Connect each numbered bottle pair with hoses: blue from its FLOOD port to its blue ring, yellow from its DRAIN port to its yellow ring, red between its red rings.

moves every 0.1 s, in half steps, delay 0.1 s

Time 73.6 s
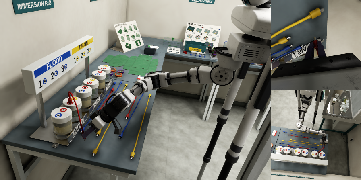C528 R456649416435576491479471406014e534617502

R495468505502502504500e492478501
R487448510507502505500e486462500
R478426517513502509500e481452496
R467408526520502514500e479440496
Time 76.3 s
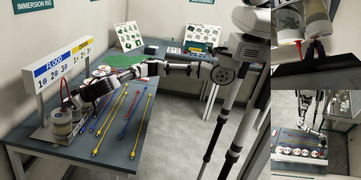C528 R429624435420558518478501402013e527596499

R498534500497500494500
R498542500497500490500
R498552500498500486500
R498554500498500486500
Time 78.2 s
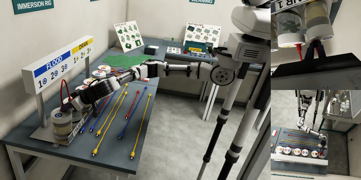C528 R429627435421559518478501402013e527598499

R502498500
R510496499
R518492498
R536484500506498497500e502482514
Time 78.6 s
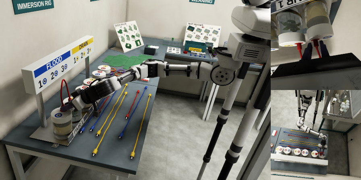C528 R431625435420558518479501402026e527598499

R557480503513496492500
R580480515524490485500
R600482525534484478500e513466543
R608490542543480471500e515454547
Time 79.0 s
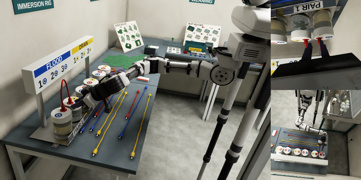C528 R444621436424561521484514402026e528594504

R606500560550476466500e520446550
R594512582554472462500
R576520600553470458500
R556528618551468454500e544456567
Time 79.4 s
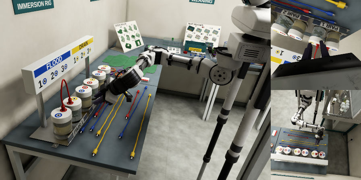C528 R465622450434569531510549413026e533584515

R541532630549468452500e550456569
R532536637547468450500e554462566
R528538638542466449500e555466560
R528536638540464449500e557464554
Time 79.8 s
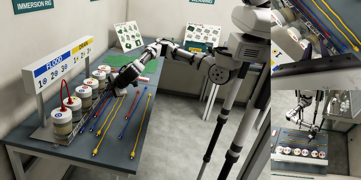C528 R473629477451576543548565440026e544575530

R528534638538464447500e554464546
R530536635534464446500e549468537
R528536634530464444500e546472533
R521536628526466449500e537484526
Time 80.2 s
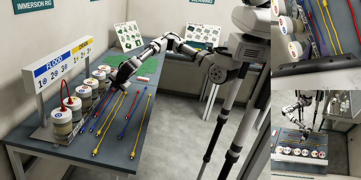C528 R480636506469579552582550473026e555568540

R514538617523470453500e524490515
R499544599518476462500e509502507
R485546580511482473500e496514500
R474544555506490483500
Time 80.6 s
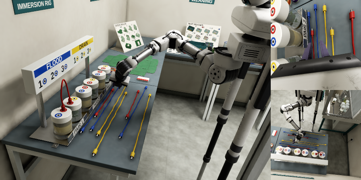C528 R481645529483579559597524497026e561566543

R472540535503496494500
R474530521
R483520512
R491508505
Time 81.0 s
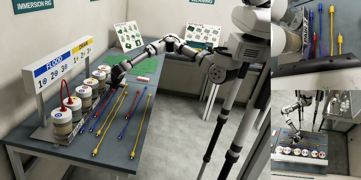C528 R476653537485579560598518500026e558571543

hold
hold
hold
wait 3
R499508510510498499500
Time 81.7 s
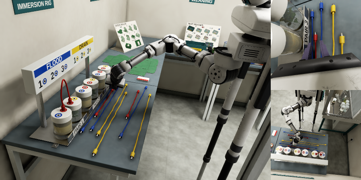C528 R475653537485579560598519500026e557572542

R499518522518498500500
R497526529518500500500
R495526529514500500500
R497520523
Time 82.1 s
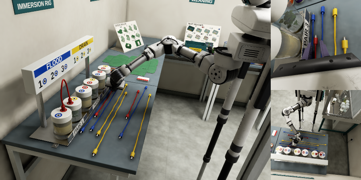C528 R475657542485572568598518503026e555574541

R498514516
R499508510
hold
hold
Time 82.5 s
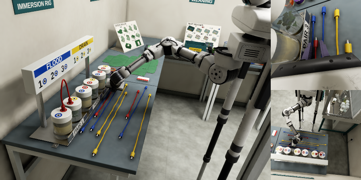C528 R474659544484570569598519503026e555576541

R498510502
R498514502
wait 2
R498514504500500500473
hold
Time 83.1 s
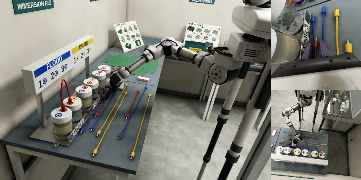C528 R474659544485570570598518503026e554576540

hold
hold
hold
hold
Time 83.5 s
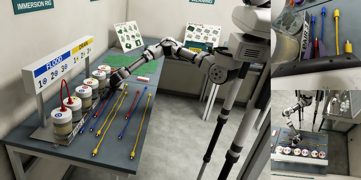C528 R474659544485570570598518503015e554577540

hold
hold
hold
R500506500
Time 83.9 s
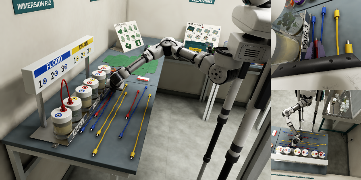C528 R474659545485569570598519503012e554577540

R500494500
R500482500e504482502
R500470500e504474500
R500474498
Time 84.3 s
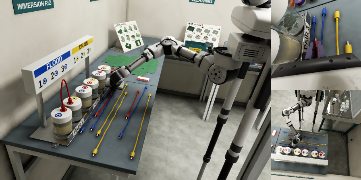C528 R474657545484570570598519503012e555575541

hold
hold
hold
R500498500
R504492500
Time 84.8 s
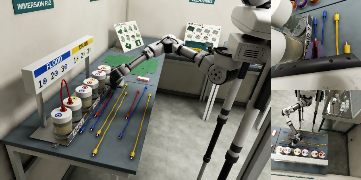C528 R474654544484570570598518503012e555573540

R506482497498500504500
R505468493495502513500
R503456490493502525500
R498444484487504540500
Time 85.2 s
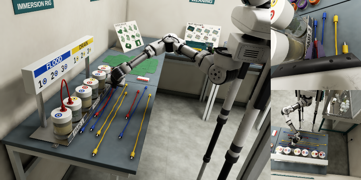C528 R475651544482570569597522503012e557570542

R494434481482506550500
R487430477475508561500e565486537
R481430474470508568500
R479430474464508569500
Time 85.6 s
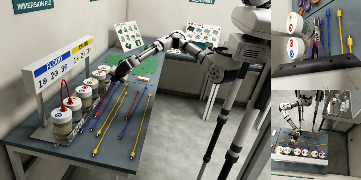C528 R474638540460568561584555494012e569566549

R481428474459506567500
R481428474455504566500
R483428472451502562500
R480430470446498559500e561576523
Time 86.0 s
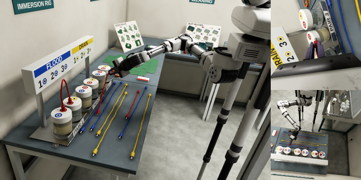C528 R469623534432557546548582470012e584574557

R480434468444496555500e556586516
R478446462441494547500e532594502
R473464457438494537500e511592493
R468486449438496519500
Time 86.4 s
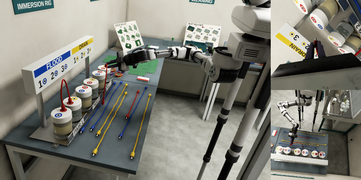C528 R465609527412540524517576437013e594591560

R465502444437496499500
R463516440439498479500
R463526440444498464500
R462530448453500461500
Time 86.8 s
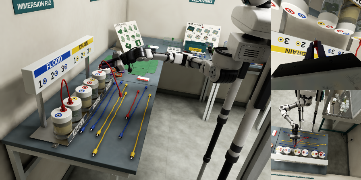C528 R458608515410544504516540410013e588600557

R463532460464500464500e435472479
R467532476477502473500
R472526487486502484500
R479520496493500493500
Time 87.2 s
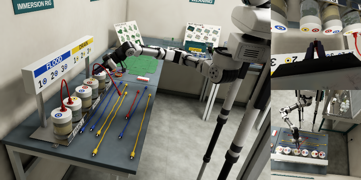C528 R450615507424564489522509403013e574595552

R484514502
R492508501
R498504500
hold
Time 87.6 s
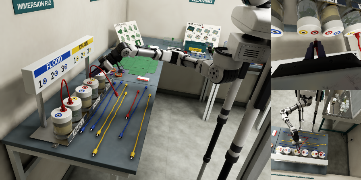C528 R447618506426567487522506403013e571596551

hold
hold
hold
hold
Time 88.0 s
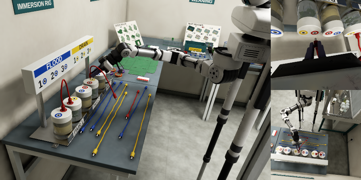C528 R447618506426566487522506403013e571596551

hold
hold
hold
hold
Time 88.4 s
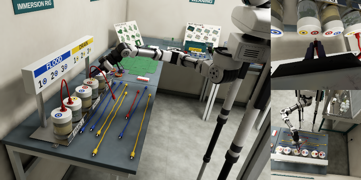C528 R447618506426566487522506403013e571596551

hold
hold
hold
hold
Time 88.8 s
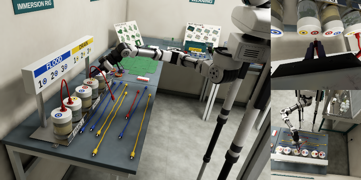C528 R447618506426566487522506403013e571596551

R496506500500500496500
R492512501499500494500
R492518499499500494500
R496520500502500496500
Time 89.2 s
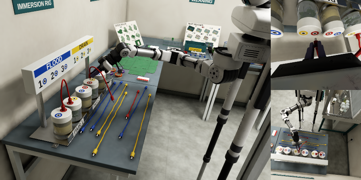C528 R446619507428568487522505403013e570596550

R498520500
R500516500500500498500
R500516500
R500518500
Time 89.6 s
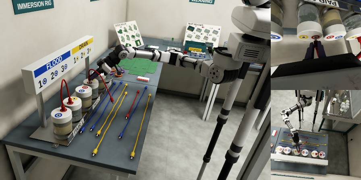C528 R445623507429570487522505403013e569598549

R500524500502500498500
R498534500501502494500e496504496
R498542500501502490500e491500495
R498552500502500486500
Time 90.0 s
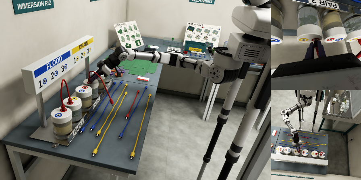C528 R445625506429569488522505403013e569599549

R498558500
R498556500502500486500
R498558500
R498554500
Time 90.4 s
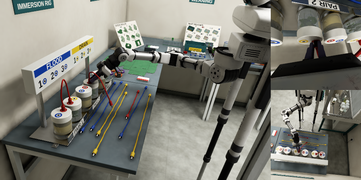C528 R445627506429570488522505403013e568599549

R498540500503500488500
R498524500501500492500
R500510500500500496500
R500498500500500500500
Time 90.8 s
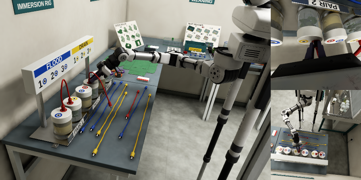C528 R445627506430570488522505403013e569599549

R500496500
hold
R500494500
Re502494502
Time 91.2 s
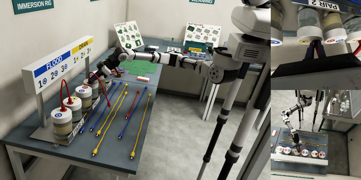C528 R445627506430570488522505403013e569599549

hold
hold
hold
hold
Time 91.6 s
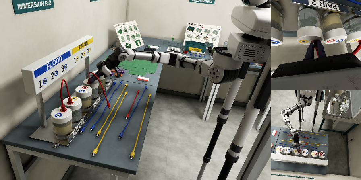C528 R445627506430570488522505403013e569599549

hold
hold
hold
hold
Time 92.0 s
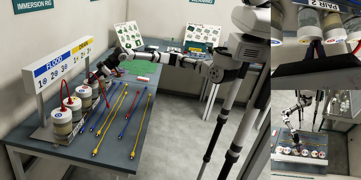C528 R445627506430571488522505403013e569599549

hold
hold
hold
hold
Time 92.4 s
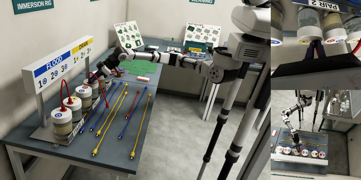C528 R445627506430571488522505403013e569599549

hold
hold
hold
hold
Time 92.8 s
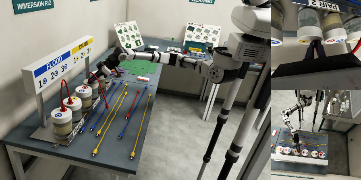C528 R445627506430571488522505403013e569599549

R500496500498500504521
R500498500
R500498500500500502500
R502498500
